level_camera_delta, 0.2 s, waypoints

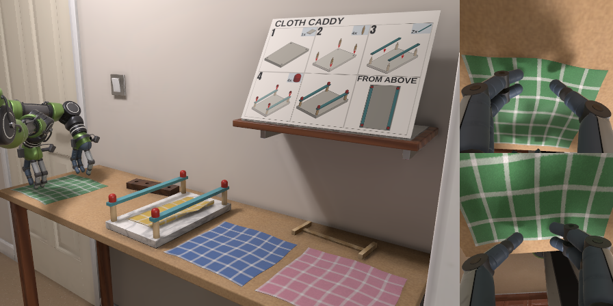R -701 455 1361, 0 100 0, 81 0 -59, 36, tips 0 -27 146, 12 26 147, -12 26 147. L -579 455 1517, 0 100 0, 81 0 -59, 37, tips 0 27 145, 12 -26 147, -12 -26 147. Base. Camera 501, 0 24 97, 100 -1 0

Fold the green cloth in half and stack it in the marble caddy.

R500512500500500500499t500500500i500500500m500500500 L500512500500500500499t500500500i500499500m500500500 B500500500
